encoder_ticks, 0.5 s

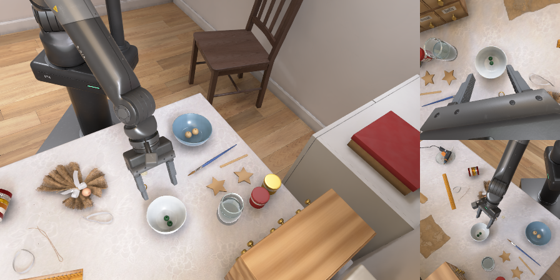R joints -30 37 21 96 -34 22 -152, 551 507 135, 35 34 -87, 71 -71 0, 72. Camera 889 613 787, -63 -1 -78, -17 98 13
1703,2474,2286,3138,1658,2299,318,72

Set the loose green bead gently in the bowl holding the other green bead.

1715,2447,2296,3166,1666,2301,315,80
